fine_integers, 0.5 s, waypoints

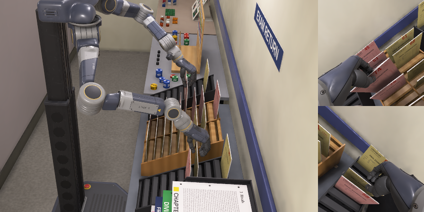R 544 -380 1035, 0 0 -100, 100 10 0, 14, tips 15 32 125, 22 61 126, 5 61 125, -12 62 122, -27 64 109. L 509 108 1065, 0 -12 -99, -99 14 -2, 0, tips 15 -39 125, 21 -53 126, 4 -53 124, -12 -49 122, -28 -50 109. Base. Camera 422 -1627 2014, -3 85 -53, 100 5 3
54414,-38025,103516,21076,23297,-10,1395,1538,3239,12456,2156,6143,12575,464,6124,12497,-1225,6181,12172,-2708,6420,10949,50872,10775,106528,20098,-23115,1387,0,1550,-3941,12454,2147,-5300,12575,393,-5262,12437,-1226,-4898,12160,-2785,-5036,10903,0,0,0

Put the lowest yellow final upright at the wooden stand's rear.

54214,-38035,100716,20925,23335,-204,1382,1534,3307,12463,2154,6149,12574,466,6130,12494,-1221,6165,12167,-2712,6358,10947,51822,11822,104528,20130,-23072,1405,18,1631,-5052,12064,2063,-4517,12264,397,-5294,12480,-1215,-4724,12065,-2777,-5033,10904,48,-1,0
